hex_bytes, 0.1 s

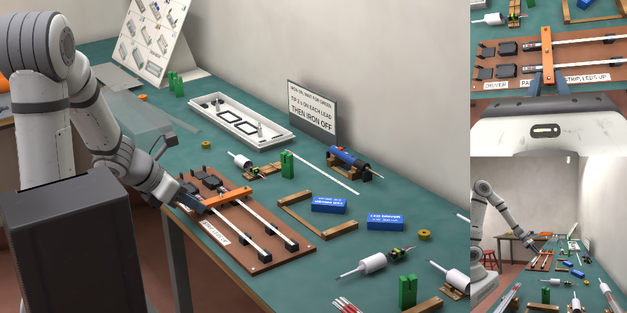R -142 722 1285, 60 72 35, 49 1 -87, 28. Base. Camera 761, -4 43 90, 100 8 0

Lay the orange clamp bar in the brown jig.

800800800800800800A85800800800
